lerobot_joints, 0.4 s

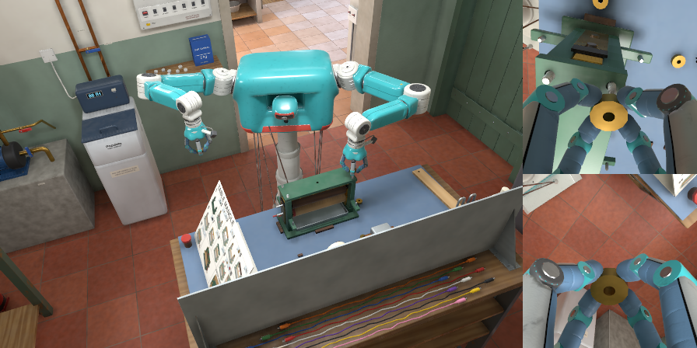R joints 88 82 -68 112 -72 97 -55, 400 -330 352, -1 -1 -100, 27 -96 1, 20, tips 0 -17 122, 16 0 122, 0 17 122, -17 0 122. L joints 75 64 -64 109 -86 92 138, 435 255 255, 0 -1 -100, 22 98 -1, 21, tips 0 17 122, 18 0 122, 0 -17 122, -16 0 122. Torso joints 566. Base. Camera 1572 38 1292, -73 -9 -67, -4 100 -8
{"right_j1.pos": 88.2, "right_j2.pos": 81.7, "right_j3.pos": -67.9, "right_j4.pos": 112.2, "right_j5.pos": -71.6, "right_j6.pos": 96.5, "right_j7.pos": -54.7, "right_grip.pos": 16, "right_thumb_x.pos": 0.0, "right_thumb_y.pos": -16.6, "right_thumb_z.pos": 122.2, "right_index_x.pos": 16.2, "right_index_y.pos": 0.0, "right_index_z.pos": 122.0, "right_middle_x.pos": 0.0, "right_middle_y.pos": 17.3, "right_middle_z.pos": 121.9, "right_ring_x.pos": -17.4, "right_ring_y.pos": 0.0, "right_ring_z.pos": 122.1, "left_j1.pos": 75.5, "left_j2.pos": 64.2, "left_j3.pos": -64.2, "left_j4.pos": 109.1, "left_j5.pos": -85.9, "left_j6.pos": 92.2, "left_j7.pos": 137.9, "left_grip.pos": 16, "left_thumb_x.pos": 0.0, "left_thumb_y.pos": 16.6, "left_thumb_z.pos": 121.9, "left_index_x.pos": 17.6, "left_index_y.pos": 0.0, "left_index_z.pos": 122.0, "left_middle_x.pos": 0.0, "left_middle_y.pos": -17.4, "left_middle_z.pos": 122.1, "left_ring_x.pos": -16.4, "left_ring_y.pos": 0.0, "left_ring_z.pos": 122.1, "t1.pos": 565.5, "forward.pos": 0.0, "left.pos": 0.0, "turn_left.pos": 0.0}

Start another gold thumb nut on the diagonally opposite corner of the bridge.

{"right_j1.pos": 88.2, "right_j2.pos": 81.7, "right_j3.pos": -67.9, "right_j4.pos": 112.2, "right_j5.pos": -71.6, "right_j6.pos": 96.5, "right_j7.pos": -54.7, "right_grip.pos": 5, "right_thumb_x.pos": 0.0, "right_thumb_y.pos": -3.5, "right_thumb_z.pos": 115.9, "right_index_x.pos": -4.8, "right_index_y.pos": 2.0, "right_index_z.pos": 110.0, "right_middle_x.pos": 0.0, "right_middle_y.pos": -3.7, "right_middle_z.pos": 109.9, "right_ring_x.pos": 5.6, "right_ring_y.pos": 2.0, "right_ring_z.pos": 108.1, "left_j1.pos": 74.7, "left_j2.pos": 64.0, "left_j3.pos": -64.6, "left_j4.pos": 109.2, "left_j5.pos": -86.9, "left_j6.pos": 91.6, "left_j7.pos": 137.7, "left_grip.pos": 5, "left_thumb_x.pos": 0.0, "left_thumb_y.pos": 2.2, "left_thumb_z.pos": 113.6, "left_index_x.pos": -3.7, "left_index_y.pos": 0.0, "left_index_z.pos": 109.5, "left_middle_x.pos": 0.0, "left_middle_y.pos": 3.9, "left_middle_z.pos": 109.8, "left_ring_x.pos": 4.8, "left_ring_y.pos": 0.0, "left_ring_z.pos": 109.8, "t1.pos": 565.5, "forward.pos": -0.2, "left.pos": 0.0, "turn_left.pos": 0.0}
